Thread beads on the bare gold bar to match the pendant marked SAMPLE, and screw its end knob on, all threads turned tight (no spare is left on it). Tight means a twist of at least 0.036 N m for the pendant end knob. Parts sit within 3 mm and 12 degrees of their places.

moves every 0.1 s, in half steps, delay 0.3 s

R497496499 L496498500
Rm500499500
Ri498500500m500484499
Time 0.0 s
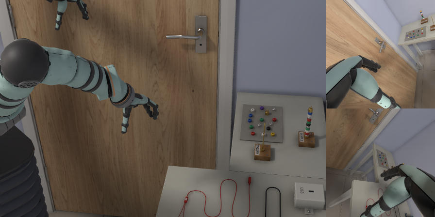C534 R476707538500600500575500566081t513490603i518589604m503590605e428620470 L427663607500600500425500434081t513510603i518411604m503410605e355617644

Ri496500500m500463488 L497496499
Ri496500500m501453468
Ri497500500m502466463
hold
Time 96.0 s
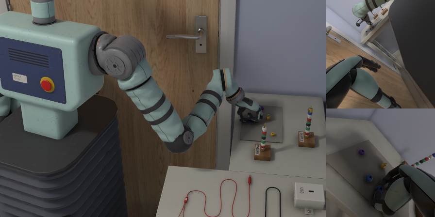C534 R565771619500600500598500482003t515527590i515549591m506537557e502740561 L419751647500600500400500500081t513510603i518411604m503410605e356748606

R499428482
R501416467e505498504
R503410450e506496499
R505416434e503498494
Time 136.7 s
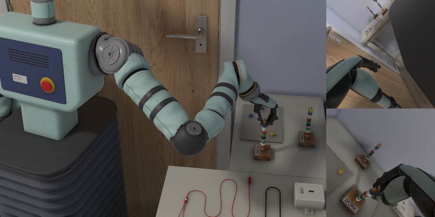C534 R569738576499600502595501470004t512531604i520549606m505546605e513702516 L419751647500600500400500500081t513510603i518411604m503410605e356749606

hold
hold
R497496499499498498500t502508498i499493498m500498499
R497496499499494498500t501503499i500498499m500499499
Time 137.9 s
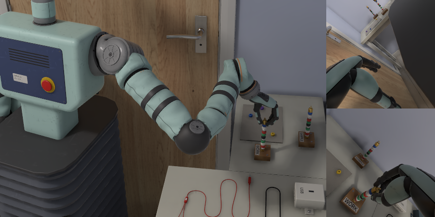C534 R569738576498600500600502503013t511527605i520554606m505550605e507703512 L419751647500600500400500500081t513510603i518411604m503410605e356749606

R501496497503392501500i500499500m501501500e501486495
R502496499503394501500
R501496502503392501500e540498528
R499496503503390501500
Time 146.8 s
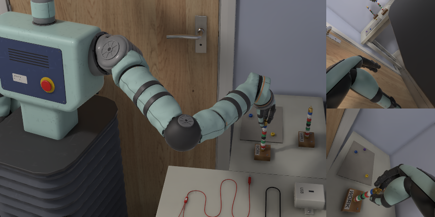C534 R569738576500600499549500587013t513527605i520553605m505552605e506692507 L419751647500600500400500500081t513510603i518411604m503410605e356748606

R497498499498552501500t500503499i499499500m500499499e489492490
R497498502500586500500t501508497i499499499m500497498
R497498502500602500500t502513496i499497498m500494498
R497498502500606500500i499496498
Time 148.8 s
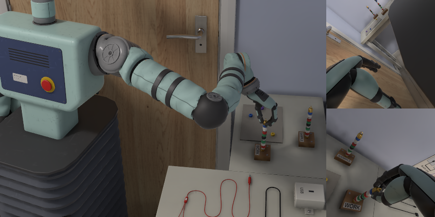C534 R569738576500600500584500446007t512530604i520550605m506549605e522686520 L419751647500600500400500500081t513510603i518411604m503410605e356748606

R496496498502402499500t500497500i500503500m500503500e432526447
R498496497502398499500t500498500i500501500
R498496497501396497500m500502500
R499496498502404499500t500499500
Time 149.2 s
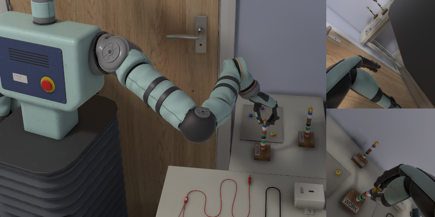C534 R569738576499600500600501500013t512527604i521553605m505552605e511693510 L419751647500600500400500500081t513510603i518411604m503410605e356748606

R502496499503442498500
hold
hold
R497496502500500500500t500502500i499498500m500497499
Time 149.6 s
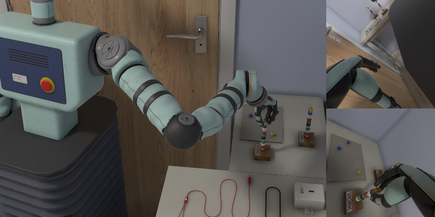C534 R569738576500600500580500560015t512526604i521554605m505554606e504691505 L419751647500600500400500500081t513510603i518411604m503410605e356748606

Rt500504500i499495500m500494499
Rm500495500
Rt500504500i500495500m500496500
Rt500499500i500495500m500501500
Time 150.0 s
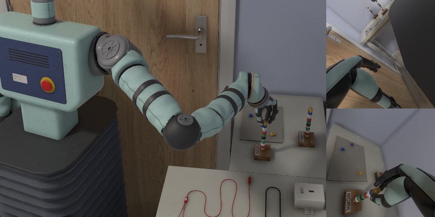C534 R569738576500600500579500561012t512527604i520552605m505551605e504691505 L419751647500600500400500500081t513510603i518411604m503410605e356748606

Rt501505499i500498499m500498499
Rt502511496i499497498m499495498
hold
R498498501500508500500t501510497
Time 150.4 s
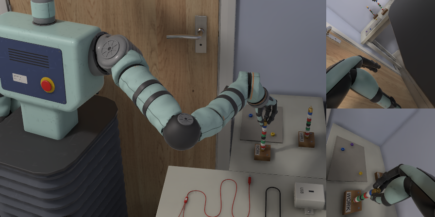C534 R569738576500600500579500561009t512527605i520548606m506549605e504691505 L419751647500600500400500500081t513510603i518411604m503410605e356748606

R497498499498546501500i499495498m500495498
R497498499498586501500
R498498504500604500500t501510497i499494499m500494498
R499498503501608497500t501512496i499494498m500494497
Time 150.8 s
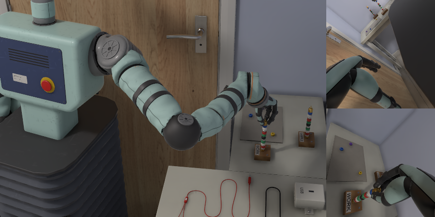C534 R569738576500600500584500555006t513530604i520549605m505549605e504691505 L419751647500600500400500500081t513510603i518411604m503410605e356748606

R501498502499608498500t501513496i499493498m500493497
R501498502498602501500
R500496500497564499500t501513495
hold
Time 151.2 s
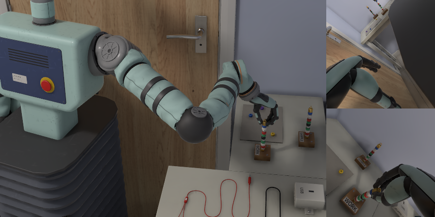C534 R569738576499600501595501470006t513530604i520548605m505548605e516689514 L419751647500600500400500500081t513510603i518411604m503410605e356748606

hold
hold
Rt500507498i499497499m500496498
R498498501500496500500t500500501i500499500m500499500
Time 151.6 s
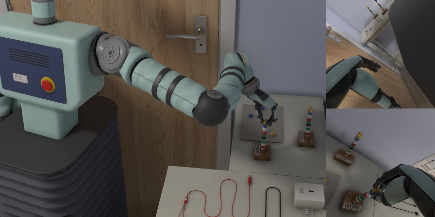C534 R569738576500600500583500445006t513530604i520548605m505549605e523685520 L419751647500600500400500500081t513510603i518411604m503410605e356748606

R498498501500492500500t500499500i500501500m500501500
R497496499500482500500t500499500i500502500m500502500
R497498499500448500500t500499499i500503500m500503500
R497498499500414500500t500498500i500503500m500503500
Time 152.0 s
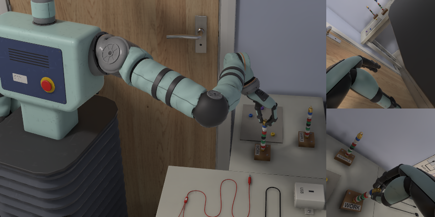C534 R569738576500600500584500447008t512528605i521548605m505549605e522685520 L419751647500600500400500500081t513510603i518411604m503410605e356748606

R498496497502398499500t500498500m500503500
R498496497501394497500i500502500
R498496497501394497500
R499496498502396499500t500499500
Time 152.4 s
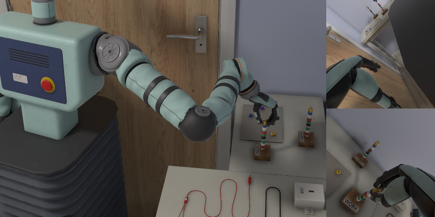C534 R569738576498600500600502501013t512526604i521552605m505553605e510692510 L419751647500600500400500500081t513510603i518411604m503410605e356748606

R502496499502396499500i499501500
R503496501503396501500e511500507
R501496502503396501500
R499494503503402501500
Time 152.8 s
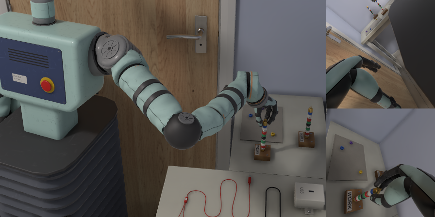C534 R569738576500600498575501566015t512526604i521553605m505554605e505690505 L419751647500600500400500500081t513510603i518411604m503410605e356748606

R499494503503440501500
R499494503502478499500
R497496499500496500500
Rt500502500i500497500m500497500
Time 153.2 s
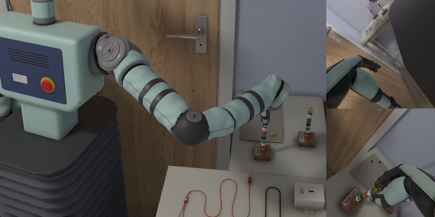C534 R570738576500600500510500600016t512525604i520554605m505554605e511692510 L419751647500600500400500500081t513510603i518411604m503410605e356748606

R497496499t500504500i500495500m500495500
R498496501i500495500m500495500
Rt500504500i500494500m500495500
Rt500499500m500499500
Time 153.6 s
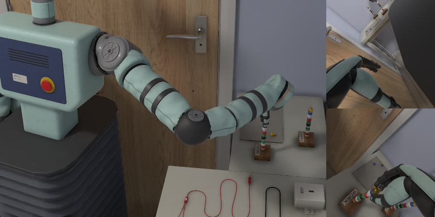C534 R569738576500600500508500600014t512526604i520552606m505552605e511692510 L419751647500600500400500500081t513510603i518411604m503410605e356748606

Rt501505498i500497498m500498498
Rt501512496i499496498m500496497
Rt502514496i499496498m500495498
R498496501500508500500t501510497m500496498
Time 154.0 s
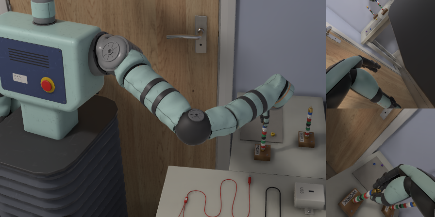C534 R569738576500600500508500600009t512527604i520547606m505549605e511692511 L419751647500600500400500500081t513510603i518411604m503410605e356748606

R497498499500546500500
R497498499498588501500m499495498e465482467
R496498500500604500500t501511497i499494498
R494498501501606497500t502512496m499494498e478502485
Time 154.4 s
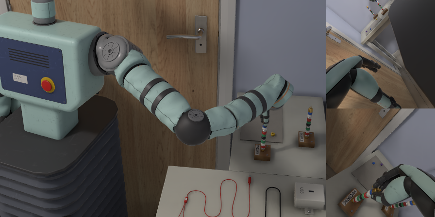C534 R570738576500600500523500597007t513529604i520548605m506549605e509691509 L419751647500600500400500500081t513510603i518411604m503410605e356748606

R495498503500608500500t503513495i498493497e492530502
R500496504502610499500t503512496m500494497
R502496503501610497500
R499496503499610498500
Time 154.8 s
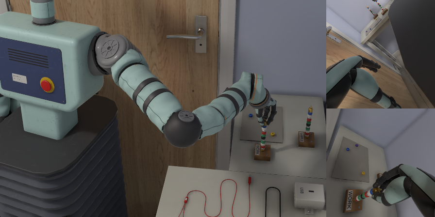C534 R569738576499600500586501550005t511531604i521548605m505548605e505690505 L419751647500600500400500499081t513510603i518411604m503410605e356748606

R498496501497608499500
R499496503497600499500
R501496502496564498500
Re517492518
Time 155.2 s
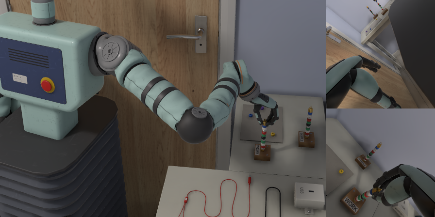C534 R569738576499600501595501470005t511530604i520548605m505548605e516689514 L419751647500600500400500500081t513510603i518411604m503410605e356748606

hold
R496496498500500500500t504512496
hold
hold
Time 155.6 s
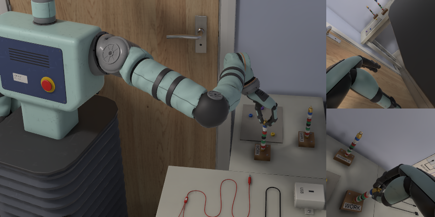C534 R569738576500600500583500445005t511530604i520548605m505548605e522686520 L419751647500600500400500500081t513510603i518411604m503410605e356748606

R498496501500498500500t503509497i499494498m500496498
R498496501500496500500t501503499i499498499m500498499
R497496499500492500500t500499500i500501500m500501500
R497496499500482500500t500499500i500501500m500501500
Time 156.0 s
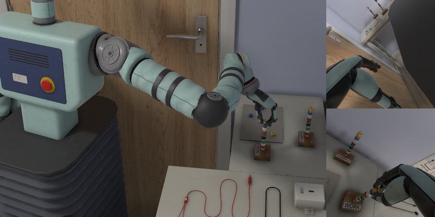C534 R569738576500600500584500445005t512530604i520548605m505548605e522686520 L419751647500600500400500500081t513510603i518411604m503410605e356748606

R497496499500448500500t500498500i500502500m500502500
R497496499500414500500t500498500i500502500m500503500
R498496497502398499500t500498500i500502500
R498496497502394499500
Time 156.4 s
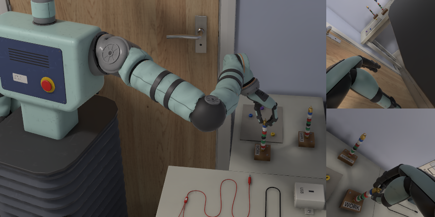C534 R569738577499600500590501457009t511528604i521550605m505550605e521688519 L419751647500600500400500500081t513510603i518411604m503410605e356748606

R498496497501394497500i500502500m500502500
R499498498502396499500t501499500
R502498499502396499500
R502496499502396499500
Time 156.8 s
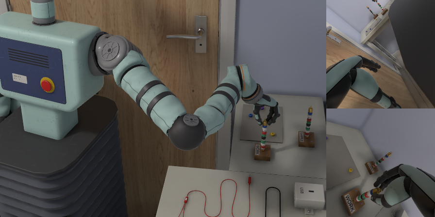C534 R569738576499600499591501541014t511526604i521553605m505553605e505692506 L419751647500600500400500500081t513510603i518411604m503410605e356748606

R500494500503396501500t501499500e528512523
R501494502503404501500
R499496503503440501500
R497496502501478502500
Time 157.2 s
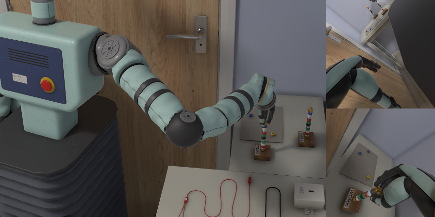C534 R569738576500600499534501594016t512525604i521554605m505554605e508691507 L419751647500600500400500500081t513510603i518411604m503410605e356748606

hold
R497494499500500500500t500501500i499497500m500498500
Rt500503500i499495500m500496500
Ri500495500m500496500
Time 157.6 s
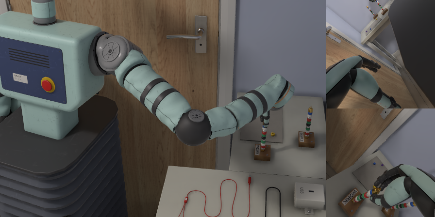C534 R569738576500600500508500600016t513525604i521554605m505554605e511692511 L419751647500600500400500500081t513510603i518411604m503410605e356748606

R498498501t500503501i500495500m500495500
Rt500503501i500495500m500495500
Rt500499500i500497500m501500500
Rt500506498i499498499m500499499
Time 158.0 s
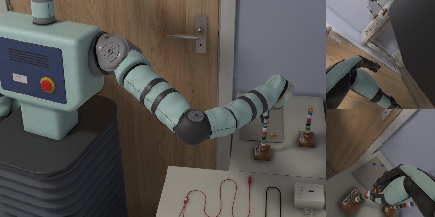C534 R570738576500600500508500600010t513527604i520549606m505550605e511692511 L419751647500600500400500500081t513510603i518411604m503410605e356748606

Rt501512496i499496498m500496498
R498498501500508500500t501516494i498494497m499494497
R498498501500546500500t501514495
R497498499498588501500t501514495i499492497m499492496e467478468
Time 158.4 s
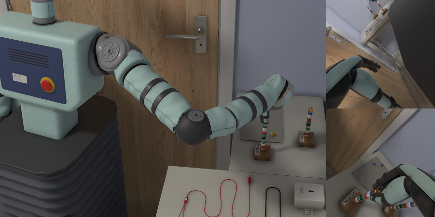C534 R569738576500600500508500600007t513528604i520547606m506549605e511692511 L419751647500600500400500500081t513510603i518411604m503410605e356748606

R495498499499604498500m500492497
R496498500501608497500t503513496e484478484
R497498502502608499500i498494498
R499498503502608499500
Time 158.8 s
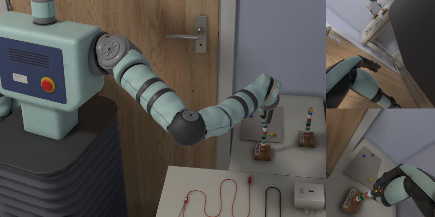C534 R569738576499600499551502586005t511530604i520546605m505549605e507689507 L419751647500600500400500500081t513510603i518411604m503410605e356748606

R500496504501608497500
R500496504499610498500t505513496m499491496
R499496503499610498500
R498496501497602499500
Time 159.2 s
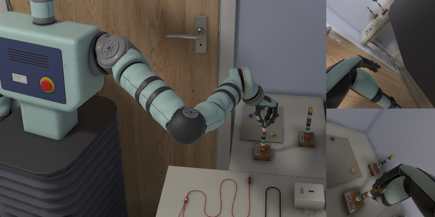C534 R569738576499600501599501511005t511530604i521546605m506549606e510688508 L419751647500600500400500500081t513510603i518411604m503410605e356748606

R500496500497562499500
R500494500497522499500t506512495i498493497
hold
hold
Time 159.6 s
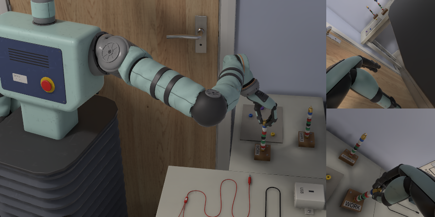C534 R569738576500600501585501448004t511530604i521546605m505549606e521683518 L419751647500600500400500500081t513510603i518411604m503410605e356748606

R497496499499498498500t504510497i498494498m500493497
R497496499499496498500t501503499i499498499m500498499
R497496499500492500500t500499500i500501500m500501500
R497496499500482500500t500499500i500501500m500502500
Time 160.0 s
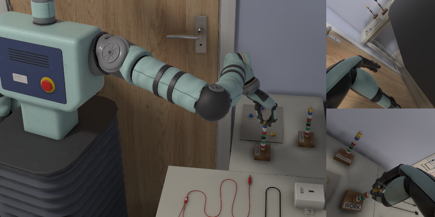C534 R569738576500600500583500445005t511530603i521546605m505548605e524681520 L419751647500600500400500500081t513510603i518411604m503410605e356748606

R497496499500448500500t500499500i500502500m500502500
R497496499501412502500t501498500i500502500m500502500
R498496497500398500500t501497500i500503500m500503500
R498496497501396497500t500497500
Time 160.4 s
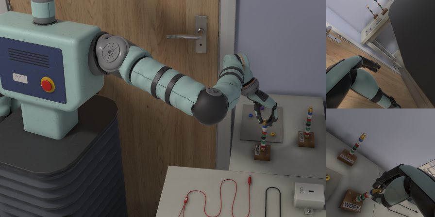C534 R569738577500600500590500456009t511528604i521548606m505550606e522682519 L419751647500600500400500500081t513510603i518411604m503410605e356748606

R498498497502394499500t500499501i500504500m500502500
R499498498502394499500t501500501i499503500e470504481
R500496500502396499500e488514495
R502496499502396499500t501500500
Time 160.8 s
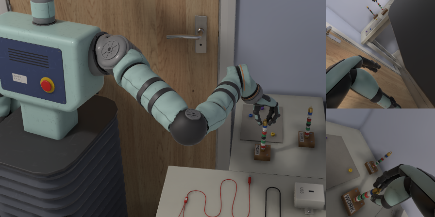C534 R569738576499600499591501541015t511525604i521552605m505554606e506688506 L419751647500600500400500500081t513510603i518411604m503410605e356748606

R502496499503396501500
R499494503503402501500
R499494503503438501500m501500499
hold
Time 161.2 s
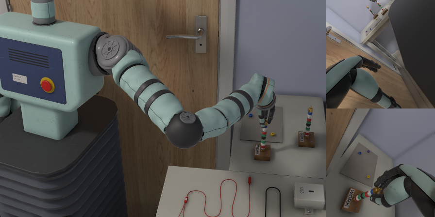C534 R569738575500600499534501594016t512525604i520554605m505554606e508691507 L419751647500600500400500500081t513510603i518411604m503410605e356749606

hold
R496496500500500500500t500503500i500497500m500497500
Rt500505500i500494500m500496500
Rm500496500
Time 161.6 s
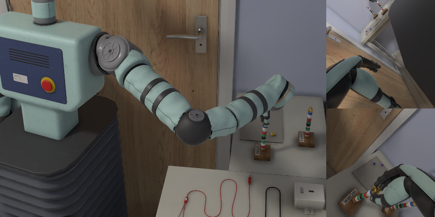C534 R570738576500600500508500600016t512525604i520554605m506554605e511692511 L419751647500600500400500500081t513510603i518411604m503410605e356748606

Rt500505500i500494500m500495500
Rt501502499i500498499m500499500
Rt501508497i499496498m499498498
Rt502514495i498495497m499495497
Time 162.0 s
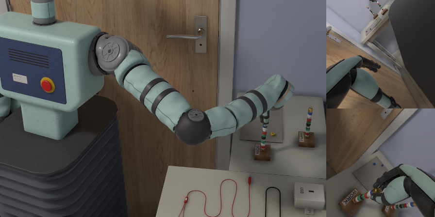C534 R569738576500600500508500600009t512528605i520549606m506551605e511692511 L419751647500600500400500500081t513510603i518411604m503410605e356748606

Rt501515494i498493497m499494497
R498496501500508500500t501514495
R498496501500546500500e478500483
R497496499498588501500t501512496m500493497
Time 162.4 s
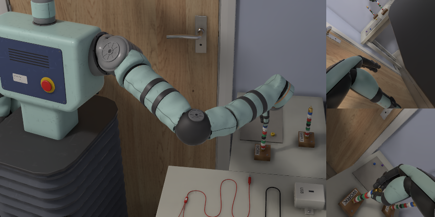C534 R569738576500600500508500600006t513530604i520548605m505550605e511692511 L419751647500600500400500500081t513510603i518411604m503410605e356749606

R495496499499604498500i499494498e468474470
R494498501499606498500
R497498502502608499500t505513496
R499496503502608499500
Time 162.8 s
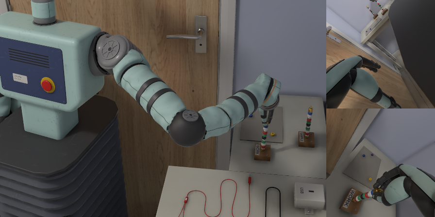C534 R569738576500600499559501581005t510531604i520547605m505550605e506688505 L419751647500600500400500500081t513510603i518411604m503410605e356748606

R499496503501608497500
R499496503499610498500
R499496503497610499500
R501496502497602499500t507512496i499496499m500491496
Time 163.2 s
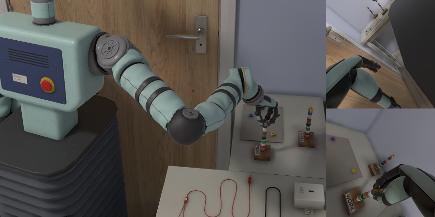C534 R569738576499600501599501511004t509532604i520546605m505551605e509688508 L419751647500600500400500500081t513510603i518411604m503410605e356749606

R502494499496562498500
R499494498497520499500
R496494498498504501500t503513495m500490495
hold
